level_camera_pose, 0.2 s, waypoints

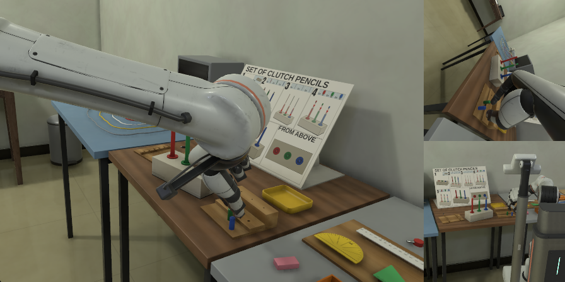R 60 325 597, 42 86 29, -44 -8 89, 5, tips 21 47 176, 22 86 178, 9 62 105, -14 57 94, -31 55 84. Camera 388, 2 32 95, 100 -6 0
R515581399542586529456492589005t500500500i500500500m500500500r500500500l500500500

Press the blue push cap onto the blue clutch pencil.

R515585399542586529456492589005i500499500l501500500
